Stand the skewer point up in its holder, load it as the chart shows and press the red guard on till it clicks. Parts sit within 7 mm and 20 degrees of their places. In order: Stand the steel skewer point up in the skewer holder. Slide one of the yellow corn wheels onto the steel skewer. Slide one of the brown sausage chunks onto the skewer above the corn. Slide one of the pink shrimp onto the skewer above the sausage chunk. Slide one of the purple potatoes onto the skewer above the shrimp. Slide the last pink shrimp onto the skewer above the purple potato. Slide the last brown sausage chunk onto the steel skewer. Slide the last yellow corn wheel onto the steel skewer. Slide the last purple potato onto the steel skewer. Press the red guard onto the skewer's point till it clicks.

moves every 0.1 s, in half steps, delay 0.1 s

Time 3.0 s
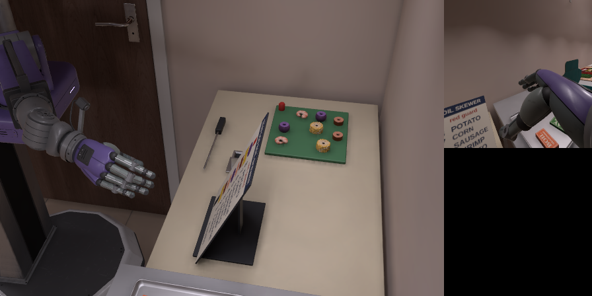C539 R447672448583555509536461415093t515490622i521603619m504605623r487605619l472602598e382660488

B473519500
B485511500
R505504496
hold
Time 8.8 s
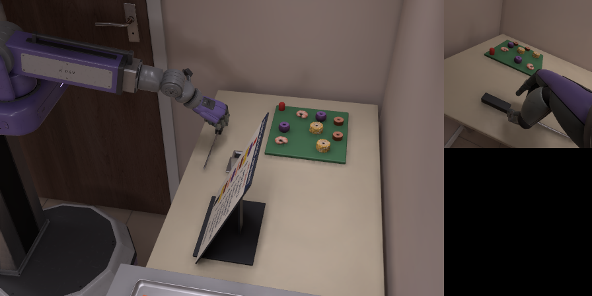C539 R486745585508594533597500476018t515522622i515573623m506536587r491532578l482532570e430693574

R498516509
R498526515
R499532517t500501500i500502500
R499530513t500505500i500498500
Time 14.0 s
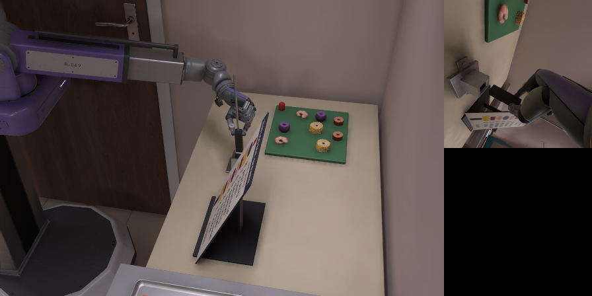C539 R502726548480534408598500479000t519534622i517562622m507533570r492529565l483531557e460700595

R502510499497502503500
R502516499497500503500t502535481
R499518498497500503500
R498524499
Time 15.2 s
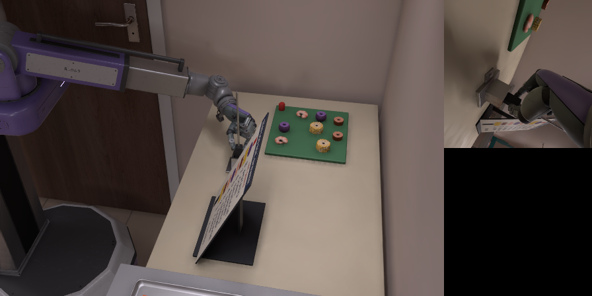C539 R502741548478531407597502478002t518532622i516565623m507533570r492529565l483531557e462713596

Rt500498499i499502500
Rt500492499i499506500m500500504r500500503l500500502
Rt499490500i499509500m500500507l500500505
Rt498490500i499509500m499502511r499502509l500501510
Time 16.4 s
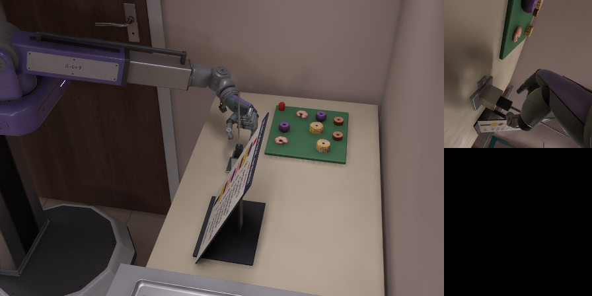C539 R505735558477534409597500476027t515516621i515580623m507535585r491532578l482532569e466706606

R521446531525514478500
R521448523526516476500l500500501
R521450521526516476500
R518450520526516476500
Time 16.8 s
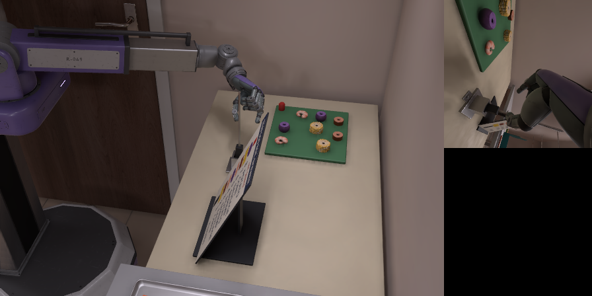C539 R510725566475553419593489465028t515515621i515580623m507536586r491532578l482532570e472692609

R518450518524516476500
R518450518524516476500
R517450516524516476500
R517450516524514476500
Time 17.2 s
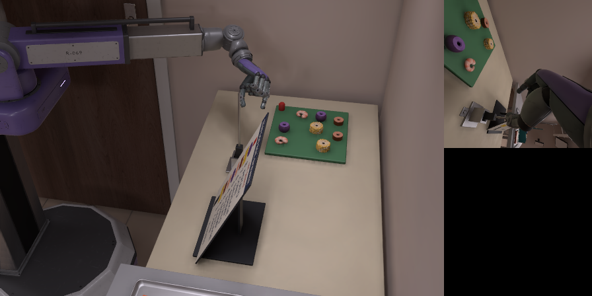C539 R514715571478571433585481451028t515515621i515580623m507536586r491532578l482532570e476679610

R517450516526516476500
R515452516527516478500
R517450516526516476500
R516450514524516476500
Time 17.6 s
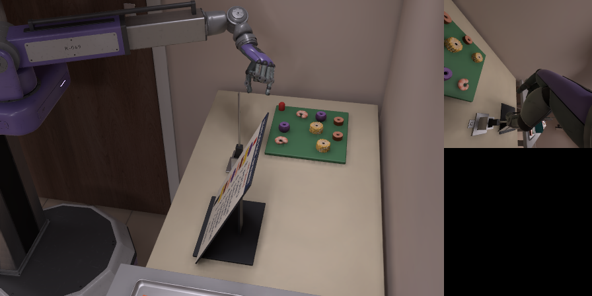C539 R518706575484585450575478438028t515515621i515580623m507536586r491532578l482532570e478666610

R516450514526516476500
R515450516526516476500
R515450516527516478500
R515450516527516478500
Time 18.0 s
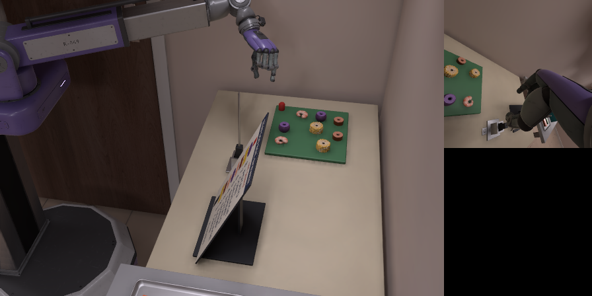C539 R522697579494594466565478427028t515515621i515580623m507536586r491532578l482532570e480657609

R515450515526516476500
R515450516526516476500
R515450516525514478500
R515452516525514478500
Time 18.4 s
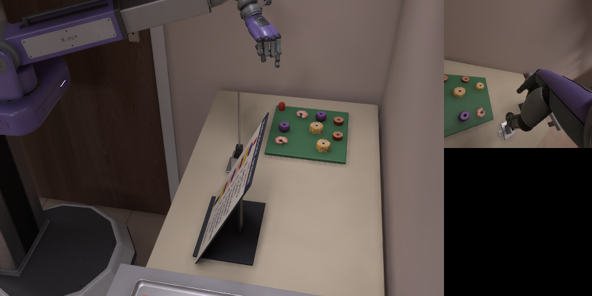C539 R527686584510599487550484415028t515515621i515580623m507536586r491532578l482532570e481644608

R515452515527516478500
R515450515527516478500
R513454515525514478500
R512460513521514479500
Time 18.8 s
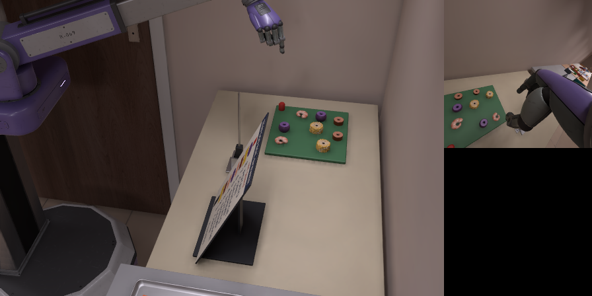C539 R532676588525597503538493408028t515515621i515580623m507536586r491532578l482532570e481635606

R509468508516510485500
R504478505512506490500
R501486502507504494500
hold
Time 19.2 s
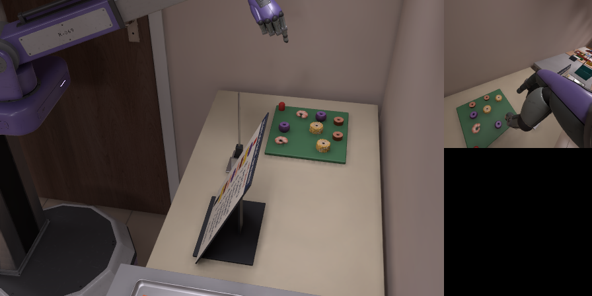C539 R534670591535593511531500405028t515515621i515580623m507536586r491532578l482532570e480631606

hold
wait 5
B501501500
B510504500
R497498497 B524509500
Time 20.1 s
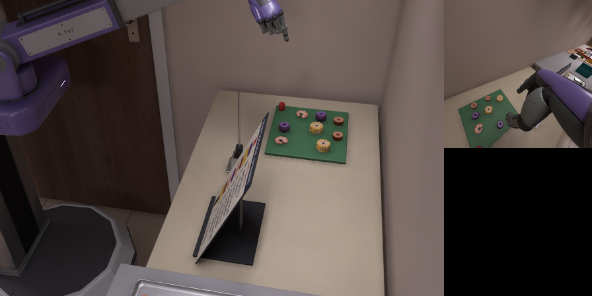C539 R534670591536593512531500405028t515515621i515580623m507536586r491532578l482532570e482631607

B536514500
B542517500
B539516500
B529512500
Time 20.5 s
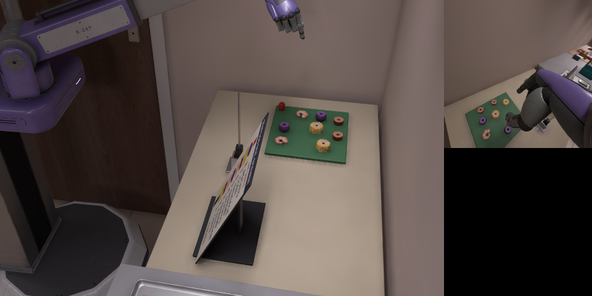C539 R551670595535593512531500405028t515515621i515580623m507536586r491532578l482532570e499631610

B514506500
R491492496
hold
hold
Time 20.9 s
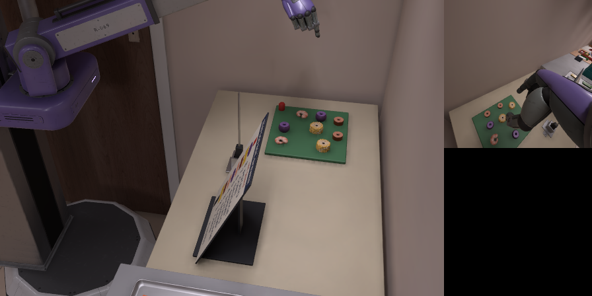C539 R557670596535593511531500405028t515515621i515580623m507536586r491532578l482532570e502631611

hold
hold
hold
hold
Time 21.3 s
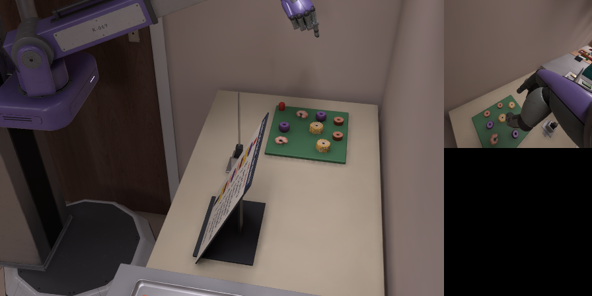C539 R557670596535593511531500405028t515515621i515580623m507536586r491532578l482532570e503631611

R499512490500502500500t500497500i500503500
R501530481500504500500t500496500i500504500
R504552472499506498500
R504568463501508498500
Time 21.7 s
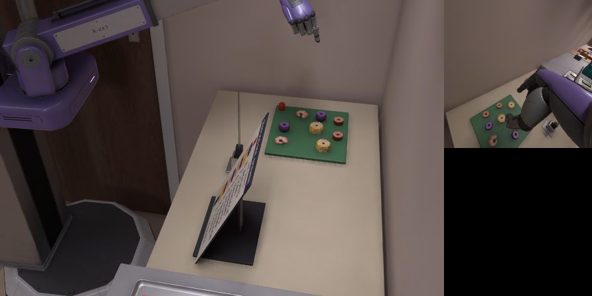C539 R557674594536593511529500404032t515512621i515583623m507536586r491532578l482532570e503634610

R506578457501510498500
R507586452500510500500
R507590450500510500500
R505590453501510498500
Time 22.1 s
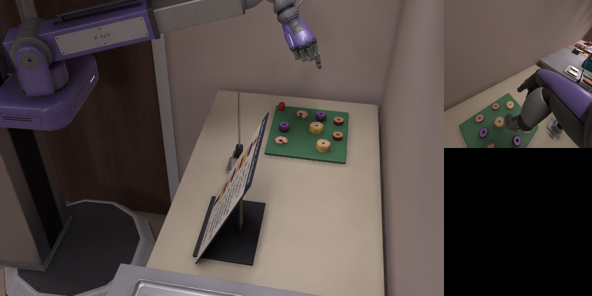C539 R559695583537592508522500402034t515512621i515584623m507536586r491532578l482532570e506653603

R505588453499510498500
R505590451499510498500
R505590453499510498500
R505592453501510498500
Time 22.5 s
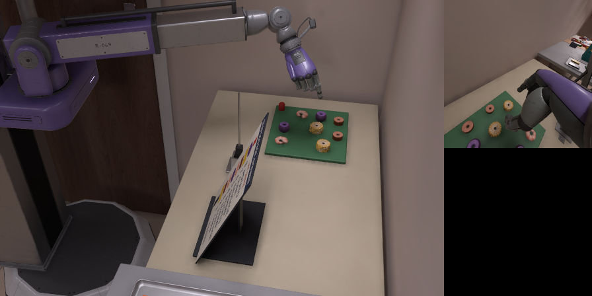C539 R561714574539592506515500401034t515512621i515584623m507536586r491532578l482532570e508670596

R505590453501510498500
R506588455499508498500
R507580460499508498500
R507572467
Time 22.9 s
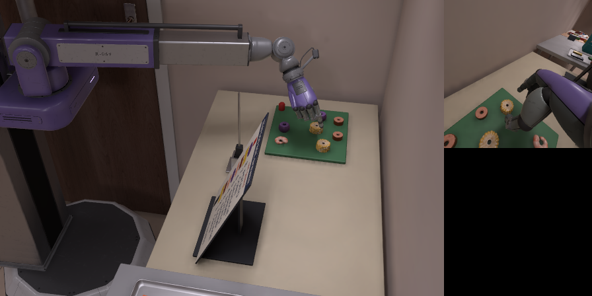C539 R562733565541591503508500400034t515512621i515584623m507536586r491532578l482532570e511686590

R505556476499504498500
R504536484
R502518491
R499504496
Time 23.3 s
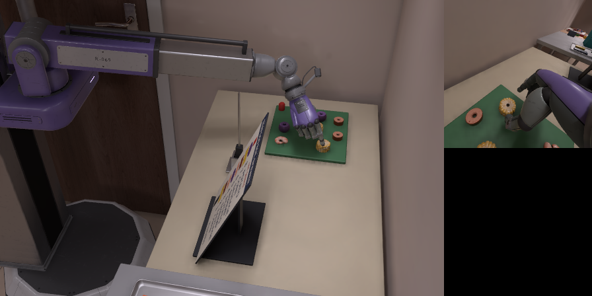C539 R564743561542591502507500400034t515512621i515584623m507536586r491532578l482532570e513695587

hold
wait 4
R498496501
hold
hold
